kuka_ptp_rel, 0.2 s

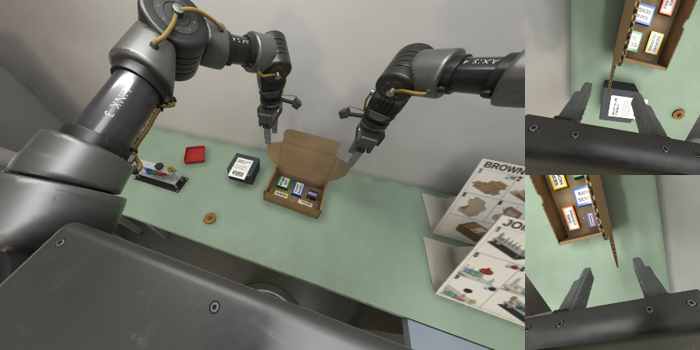R joints 111 10 -125 74 -62 30 -109, 621 -141 235, 0 6 -100, 100 -9 0, 60. L joints 111 7 -130 65 -61 35 -124, 648 153 234, 0 -5 -100, -100 9 0, 60. Torso joints 734. Base. Camera 123 23 664, 60 19 -78, 30 -95 0

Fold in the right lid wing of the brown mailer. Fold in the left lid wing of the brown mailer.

R: PTP_REL {A1 -2.05, A2 -1.56, A3 -0.76, A4 -2.58, A5 1.02, A6 -0.20, A7 -0.89}
R: GRIP(29.7)
L: PTP_REL {A1 -1.87, A2 -0.96, A3 -0.41, A4 -1.60, A5 0.90, A6 -0.49, A7 0.04}
L: GRIP(29.7)
